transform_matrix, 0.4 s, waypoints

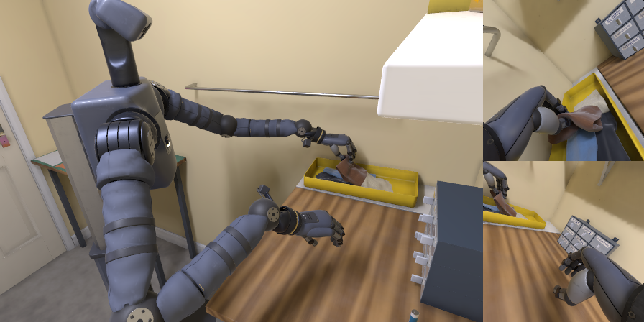R 505 -256 233, 33 18 -93, 94 -2 34, 32, tips 15 24 124, 21 71 125, 4 71 125, -13 70 121, -27 73 109. L 779 126 240, 44 -16 -88, -77 43 -47, 0, tips 14 -38 125, 20 -52 126, 3 -50 125, -13 -47 121, -27 -49 109. Base. Camera 240 -817 768, 11 89 -44, 98 -16 -8
right matrix: -0.044 0.941 0.334 0.505 0.984 -0.017 0.177 -0.256 0.172 0.337 -0.926 0.233; gripper: 0.032; thumb: 0.015 0.024 0.124; index: 0.021 0.071 0.125; middle: 0.004 0.071 0.125; ring: -0.013 0.070 0.121; little: -0.027 0.073 0.109
left matrix: -0.455 -0.772 0.444 0.779 -0.888 0.431 -0.162 0.126 -0.066 -0.468 -0.881 0.240; gripper: 0.000; thumb: 0.014 -0.038 0.125; index: 0.020 -0.052 0.126; middle: 0.003 -0.050 0.125; ring: -0.013 -0.047 0.121; little: -0.027 -0.049 0.109
base: 0.000 0.000 0.000

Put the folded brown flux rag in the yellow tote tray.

right matrix: -0.044 0.941 0.335 0.505 0.984 -0.017 0.177 -0.256 0.172 0.337 -0.925 0.233
left matrix: -0.456 -0.772 0.443 0.769 -0.888 0.431 -0.163 0.134 -0.065 -0.468 -0.881 0.231; gripper: 0.001; thumb: 0.019 -0.070 0.110; index: 0.019 -0.033 0.117; middle: 0.005 -0.041 0.121
